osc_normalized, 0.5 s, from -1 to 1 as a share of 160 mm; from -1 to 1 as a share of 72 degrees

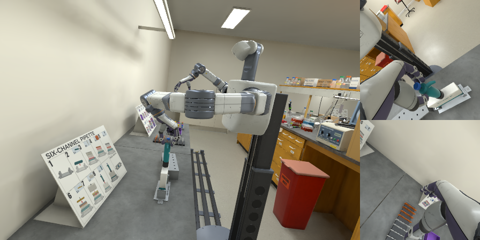R 376 -409 461, 0 0 -100, 100 0 0, 96, tips 15 -12 123, 21 106 124, 4 106 125, -13 107 122, -28 104 102. L 444 186 261, 0 -1 -100, 100 -5 0, 29, tips 15 -25 124, 24 -68 126, 7 -69 125, -10 -40 66, -21 -39 60. Base. Camera 434 1026 565, -4 -98 -22, -99 2 12

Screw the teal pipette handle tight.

[0.000, 0.000, 0.000, 0.000, 0.000, 0.000, -1.00, 0.000, 0.000, 0.000, 0.000, 0.000, 0.000, 0.000, 0.000, 0.000, 0.000, 0.000, 0.000, 0.000, 0.000, 0.000, -0.001, 0.003, -0.124, 0.003, 0.006, -0.015, 0.82, 0.004, -0.042, -0.010, -0.004, 0.026, -0.003, 0.000, 0.022, -0.004, 0.000, 0.000, 0.000, -0.001, -0.001, -0.007, 0.000, 0.000, 0.000]
